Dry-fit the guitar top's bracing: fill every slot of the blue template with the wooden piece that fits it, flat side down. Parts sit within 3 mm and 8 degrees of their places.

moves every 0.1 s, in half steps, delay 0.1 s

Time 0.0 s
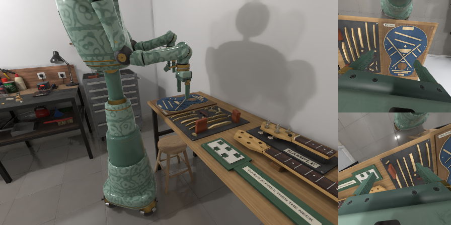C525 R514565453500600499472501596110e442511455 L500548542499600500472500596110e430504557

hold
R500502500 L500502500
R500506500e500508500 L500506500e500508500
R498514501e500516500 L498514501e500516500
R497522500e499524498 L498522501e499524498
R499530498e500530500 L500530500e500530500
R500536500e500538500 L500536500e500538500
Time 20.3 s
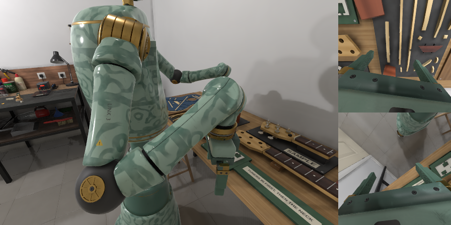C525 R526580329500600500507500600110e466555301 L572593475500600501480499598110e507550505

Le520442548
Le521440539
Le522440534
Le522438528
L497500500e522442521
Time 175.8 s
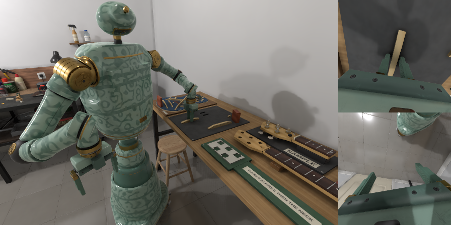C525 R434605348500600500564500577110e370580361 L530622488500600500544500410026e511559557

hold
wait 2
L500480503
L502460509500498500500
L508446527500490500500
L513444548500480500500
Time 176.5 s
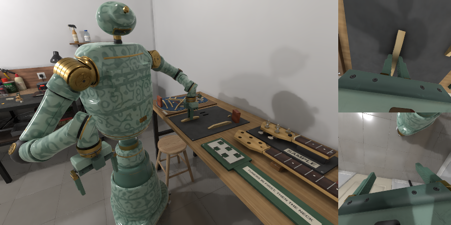C525 R434605348500600500564500577110e370580361 L530618488500600500544500410015e512557558

L518458570501472502500
L522476582500466503500
L525492585498464501500
L527496586500464500500
L527498586500464500500
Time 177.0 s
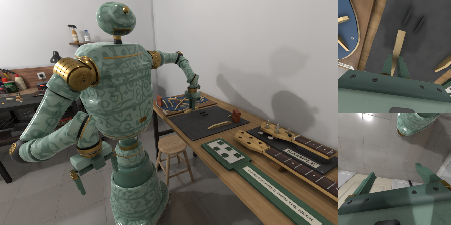C525 R434605348500600500564500577110e370580361 L535610506500600500565500424015e513523567

L529498587500464500500
L527498588500464500500
L527498588500464500500
L526500587500464500500
L526500587502464499500
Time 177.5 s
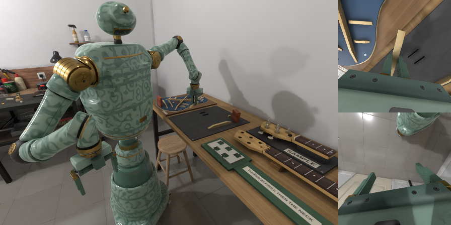C525 R434605348500600500564500577110e370580361 L543609529500600499586500449015e512499564

L524500588503464500500
L526500587501464502500
L526500587500464500500
L526500587500464500500
L526500587500464500500
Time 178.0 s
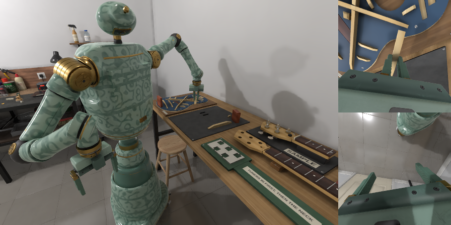C525 R434605348500600500564500577110e370580361 L550609551500600499598500480015e508497565

L527500588501464502500
L526500587503464500500
L526500587502464499500
L527500588502464499500
L526502587502464499500
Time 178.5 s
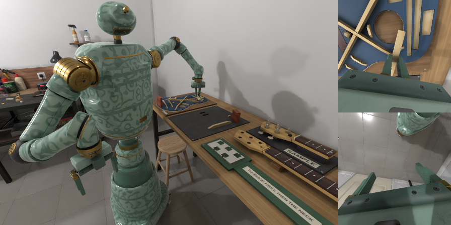C525 R434605348500600500564500577110e370580361 L557609574500600500599500513015e507502568

L524508581502468499500
L522514572500470500500
L516524556501476502500
L513530538503484500500
L506528521503492500500
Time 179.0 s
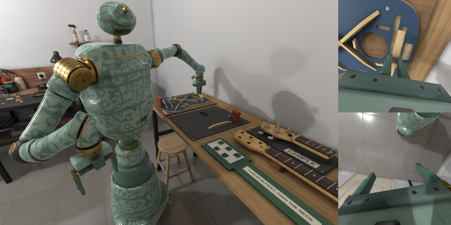C525 R434605348500600500564500577110e370580361 L563612594500600499592501540015e509516569

L502518509
L500508503
hold
hold
hold
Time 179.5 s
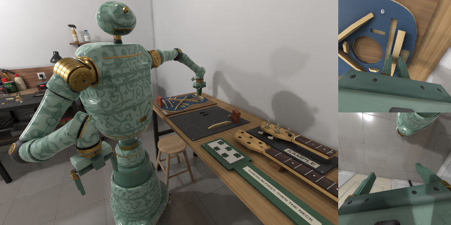C525 R434605348500600500564500577110e370580361 L564617597500600500590500543015e511521569

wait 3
L502500496500500497500
L503502495
L502504496
L502506499
L502508499
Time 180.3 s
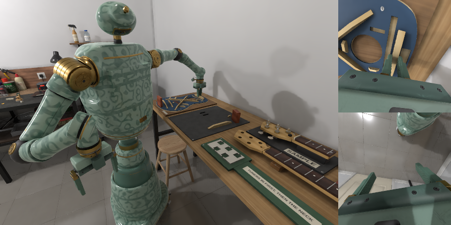C525 R434605348500600500564500577110e370580361 L564617596501600500590499543015e510521569

L500510500
L500508500
L500506500
L500504500
hold
